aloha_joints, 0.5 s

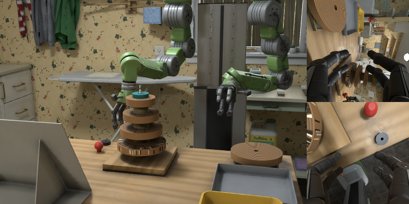R joints 17 -18 72 52 135 124 -125, 493 -330 943, 9 -6 -99, -43 -90 2, 69, tips 18 -42 146, 18 43 146, -18 43 146, -18 -43 147. L joints -44 -31 4 130 111 57 40, 448 53 1032, 96 -9 -27, 27 -3 96, 38, tips 18 28 146, 18 -27 146, -18 -27 146, -18 27 146. Torso joints 790. Base. Camera 1856 138 1391, -94 -24 -24, -25 97 -2
[-0.774, -0.539, 0.078, 2.265, 1.930, 0.988, 0.698, 0.30, 0.018, 0.028, 0.146, 0.018, -0.027, 0.146, -0.018, -0.027, 0.146, -0.018, 0.027, 0.146, 0.291, -0.320, 1.261, 0.900, 2.353, 2.165, -2.186, 0.55, 0.018, -0.042, 0.146, 0.018, 0.043, 0.146, -0.018, 0.043, 0.146, -0.018, -0.043, 0.147, 0.790, 0.000, 0.000, 0.000]

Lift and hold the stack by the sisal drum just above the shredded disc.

[-0.772, -0.539, 0.079, 2.264, 1.933, 0.988, 0.696, 0.30, 0.018, 0.028, 0.147, 0.018, -0.027, 0.146, -0.018, -0.027, 0.146, -0.018, 0.027, 0.146, -0.092, -0.610, 1.202, 1.364, 2.195, 1.969, -1.482, 0.55, 0.019, -0.042, 0.146, 0.018, 0.043, 0.146, -0.018, 0.043, 0.146, -0.018, -0.043, 0.147, 0.790, 0.000, 0.000, 0.000]
